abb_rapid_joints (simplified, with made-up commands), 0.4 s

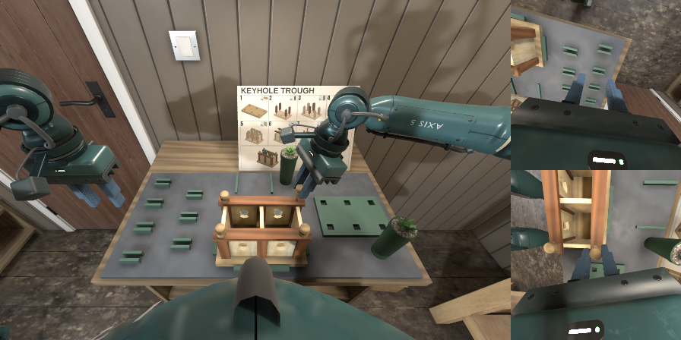R joints 89 42 -93 107 -81 76 139, 422 -107 182, -7 25 -96, 97 26 0, 21. L joints 106 74 -100 126 -83 91 52, 354 295 230, 0 -1 -100, 0 100 -1, 39. Torso joints 447. Base. Head 0 45. Camera 111 0 557, 71 0 -71, 0 -100 0
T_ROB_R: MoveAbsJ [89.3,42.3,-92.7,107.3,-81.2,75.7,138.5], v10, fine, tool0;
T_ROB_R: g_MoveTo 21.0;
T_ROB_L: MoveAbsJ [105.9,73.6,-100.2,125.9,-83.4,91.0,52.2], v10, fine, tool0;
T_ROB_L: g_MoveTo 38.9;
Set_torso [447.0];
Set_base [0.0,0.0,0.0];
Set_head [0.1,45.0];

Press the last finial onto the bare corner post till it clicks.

T_ROB_R: MoveAbsJ [87.7,42.2,-93.5,107.1,-82.7,74.3,138.4], v40, fine, tool0;
T_ROB_R: g_MoveTo 0.0;
Set_base [0.1,0.0,0.0];
